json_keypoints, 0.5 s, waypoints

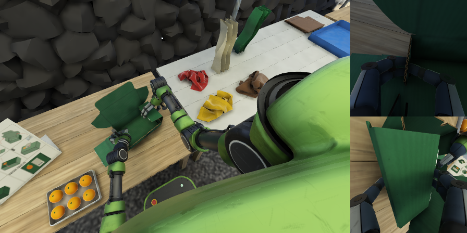R 582 -114 871, -13 65 -75, -21 72 66, 90, tips 0 -57 145, 12 51 147, -12 51 147. L 570 112 840, 78 24 -58, 28 -96 -2, 0, tips 0 5 127, 12 -8 131, -12 -8 130. Base. Head -29 60. Camera 91 -33 1669, 43 -24 -87, -48 -88 0
{"right": {"points": [596.9, -192.0, 960.8, 593.7, -153.2, 834.5, 570.1, -74.0, 907.7], "thumb": [0.0, -56.8, 145.1], "index": [11.5, 51.0, 146.7], "middle": [-11.5, 50.6, 146.7]}, "left": {"points": [476.8, 83.3, 909.6, 573.2, 102.1, 840.0, 567.7, 121.4, 840.5], "thumb": [0.0, 5.1, 127.2], "index": [11.5, -8.4, 131.3], "middle": [-11.5, -8.3, 129.5]}, "base": [0.0, 0.0, 0.000], "head": [-0.500, 1.052]}

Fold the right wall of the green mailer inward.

{"right": {"points": [596.3, -187.9, 959.4, 596.3, -160.4, 823.6, 566.3, -60.3, 914.6], "thumb": [0.0, -70.9, 145.0], "index": [11.5, 64.7, 146.7], "middle": [-11.5, 64.5, 146.7]}, "left": {"points": [476.0, 83.4, 904.8, 573.0, 101.9, 836.0, 567.6, 121.1, 836.3], "thumb": [0.0, -10.0, 116.5], "index": [11.5, 3.5, 125.9], "middle": [-11.5, 10.4, 113.9]}, "base": [0.0, 0.3, 0.001]}
